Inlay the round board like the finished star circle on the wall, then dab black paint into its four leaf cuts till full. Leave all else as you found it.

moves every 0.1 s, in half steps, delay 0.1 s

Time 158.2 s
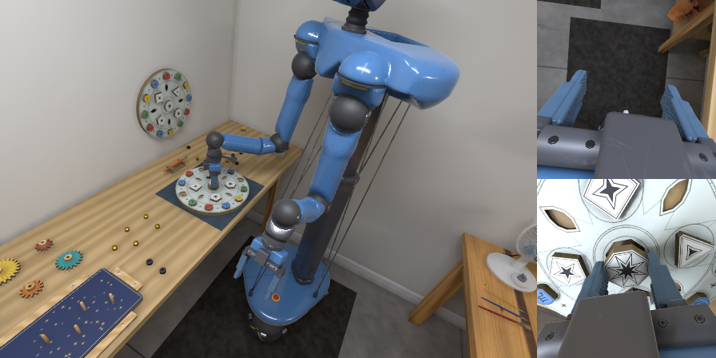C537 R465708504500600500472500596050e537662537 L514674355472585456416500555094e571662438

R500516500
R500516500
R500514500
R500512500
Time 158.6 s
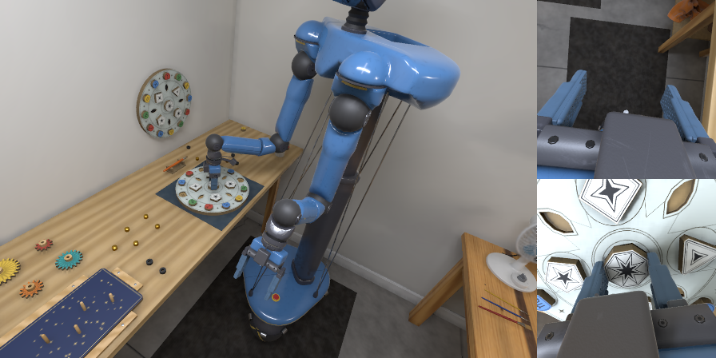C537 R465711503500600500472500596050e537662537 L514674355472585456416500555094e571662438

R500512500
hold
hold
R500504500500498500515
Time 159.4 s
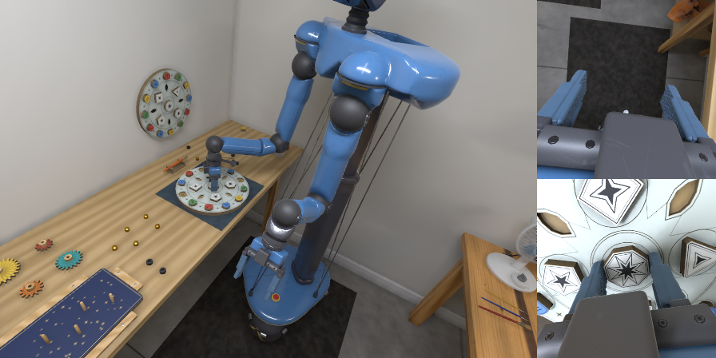C537 R465713503500600500471500596062e537662537 L514674355471585456416500555094e571662438

hold
R500498500
R500488502
R500476504500502502500
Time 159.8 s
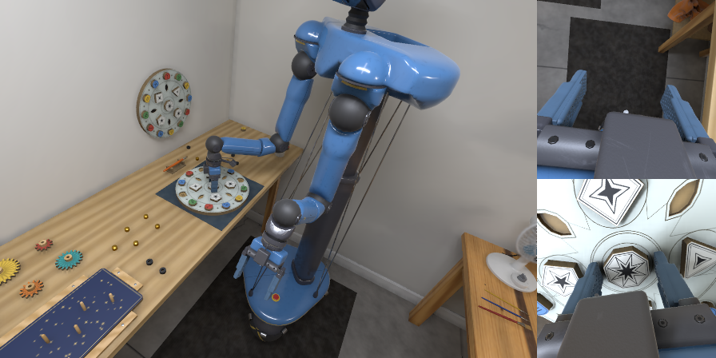C537 R465713503500600500471500596065e537662537 L514674355472585456416500555094e571662438

R502458516502504502500
R503442534502510502500
R507436562502518504500
R511438588502526508500
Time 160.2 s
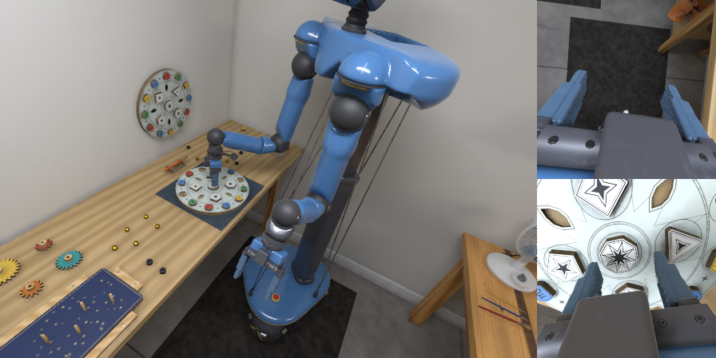C537 R465703507498600501475499597065e538662537 L514674355472585456416500555094e571662438

R510450610504532512500
R512464626504536514500
R516482632504538508500
R516496634506540502500
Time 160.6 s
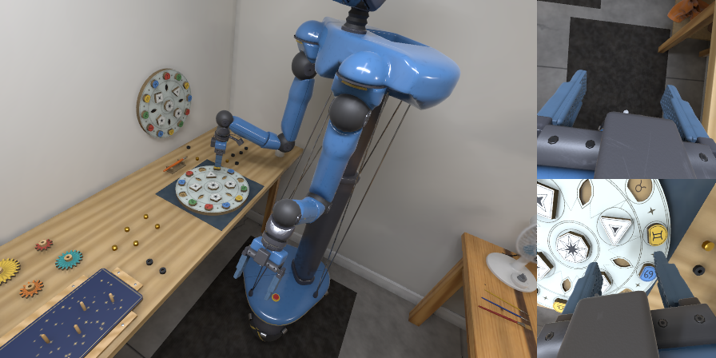C537 R467692526492600503495497600065e546662542 L514674355471585456416500555094e571662438

R516502634506540504500
R514504634504538508500
R514504634504538510500
R514502634504540512500
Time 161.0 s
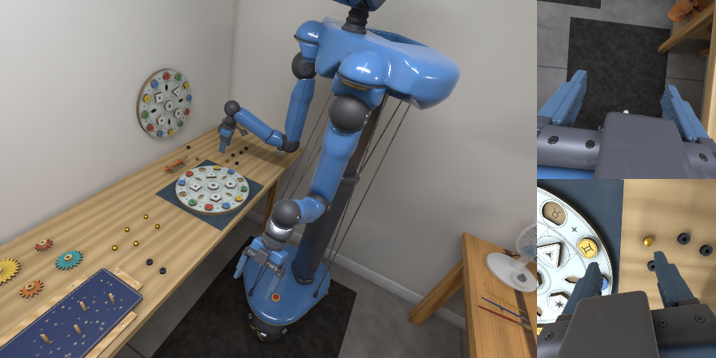C537 R471690559488599508528495596065e551662542 L514674355471585456416500555094e571662438

R514502630502538512500
R514504622502534512500
R510504600502528510500
R507502574502522506500
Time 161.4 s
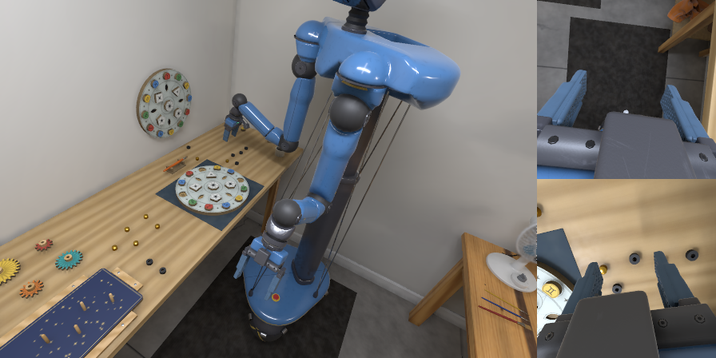C537 R474690587482598513553499585065e549662542 L514674355471585456416500555094e571662438

R503502546502514504500
R502502522
hold
R500502502
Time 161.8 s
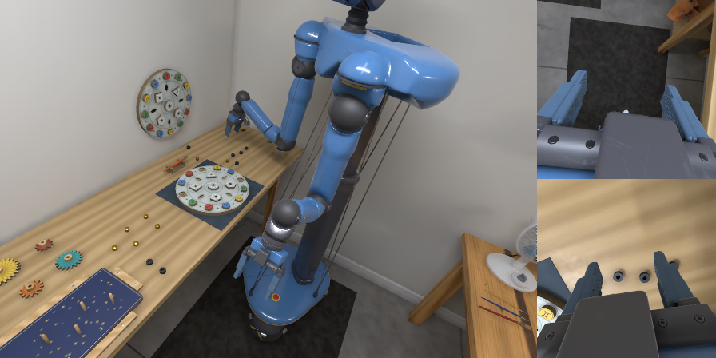C537 R475690598481597515562500578065e546662544 L514674355472585456416500555094e571662438

hold
hold
R500504504500504500481
R504502512498506500500
R507502532496514500500
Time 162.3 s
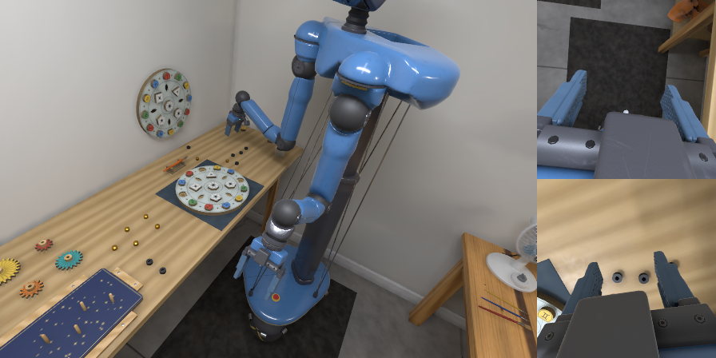C537 R475690599481597516563500578065e546662544 L514674355472585456416500555094e571662438

R511502552494526498500
R517502578492538498500
R522502600492548498500
R526504612492554496500
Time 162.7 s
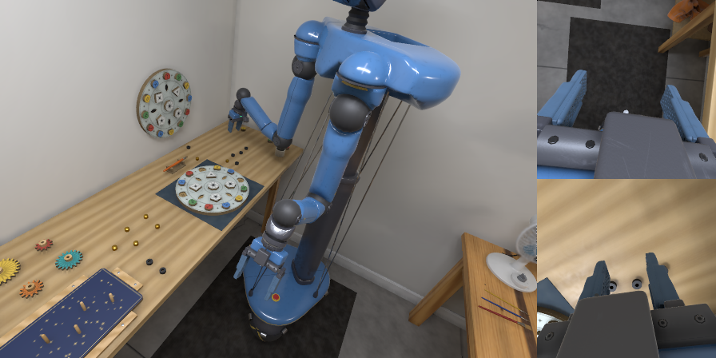C537 R478690610484598514577503564046e541662550 L514674355471585456416500555094e571662438

R528504618492558496500
R530512621492560496500
R528522620494560496500
R526534614496558496500
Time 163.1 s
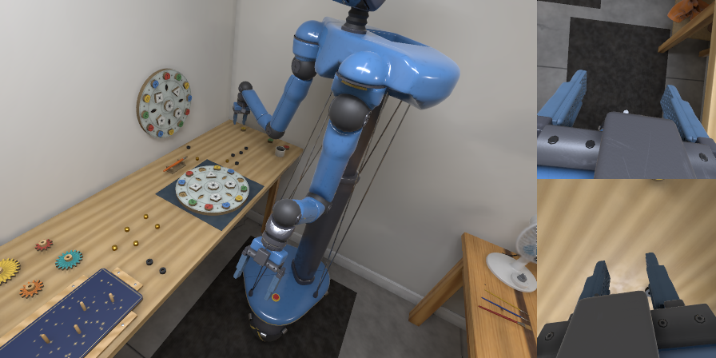C537 R484692636493599512597504526046e532658566 L514674355471585456416500555094e571662438

R524544606498552496500
R521548584500542496500
R515546562500532496500
R507536536502518498500
